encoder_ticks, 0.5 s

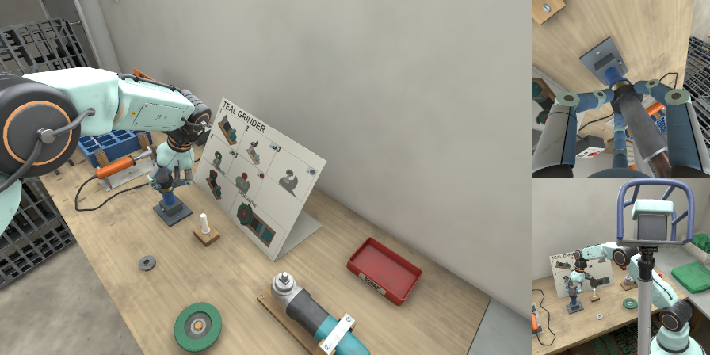R joints -24 45 67 23 64 -109, 504 341 129, -21 36 -91, -47 78 42, 38, tips 0 -19 142, 30 12 146, -28 13 145. Torso joints 249. Base. Camera 277 -270 664, 54 53 -66, 71 -70 1
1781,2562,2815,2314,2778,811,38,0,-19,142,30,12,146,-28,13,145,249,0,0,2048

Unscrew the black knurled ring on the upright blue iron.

1764,2680,2573,2243,3004,596,40,0,-21,142,32,13,146,-30,14,146,249,0,0,2048
